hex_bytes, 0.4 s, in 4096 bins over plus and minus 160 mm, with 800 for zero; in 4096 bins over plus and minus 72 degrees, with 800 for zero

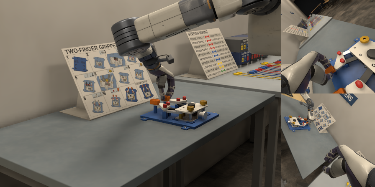R 589 104 1702, 0 100 0, -99 0 15, 18, tips 15 30 125, 24 64 126, 7 64 126, -10 40 66, -21 39 59. L 96 369 1454, 0 100 0, -66 0 -75, 16, tips 15 -32 124, 23 -63 125, 6 -62 125, -10 -43 56, -22 -42 51. Base. Camera 1233, 0 24 97, 100 2 0

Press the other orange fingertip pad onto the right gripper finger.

800800800800800800CF48008008008008008008008008008008008008008008007FF8017F3800800800F647C99AD8BC81772A84C80773685C800800800800800800800800800
